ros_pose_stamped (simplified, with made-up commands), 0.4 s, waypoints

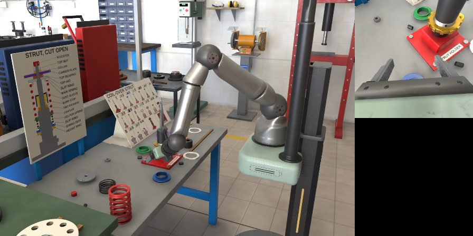R 504 220 800, 64 -39 -66, -52 -85 0, 93. Base. Camera -172 1387 1483, 41 -84 -34, -90 -44 -1
pose: {position: {x: 0.5045, y: 0.2204, z: 0.8001}, orientation: {x: 0.877, y: -0.248, z: 0.397, w: 0.112}}
gripper: {position: 0.0934}
base: {forward: 0.0000, left: 0.0000, turn_left: 0.000}

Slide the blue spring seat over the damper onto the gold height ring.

pose: {position: {x: 0.4761, y: 0.2455, z: 0.7860}, orientation: {x: 0.918, y: -0.062, z: 0.390, w: 0.028}}
gripper: {position: 0.1029}
base: {forward: 0.0000, left: 0.0001, turn_left: 0.000}
